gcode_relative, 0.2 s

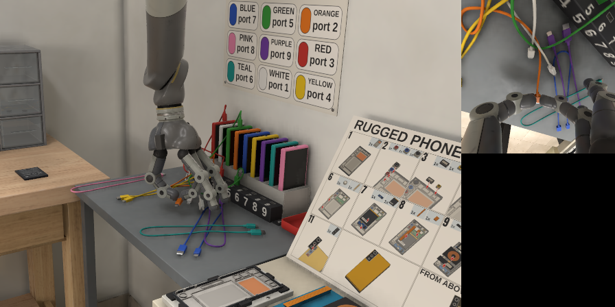R 577 -127 42, -4 -19 -98, 21 -96 18, 4, tips 0 -15 158, 30 95 176, 0 12 160, -30 94 176. Base. Camera -263 -810 473, 80 53 -29, 56 -83 4

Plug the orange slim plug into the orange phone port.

G91 G1 X-26.4 Y27.3 Z11.6 A1.2 B-4.3 C-1.7 S0.0
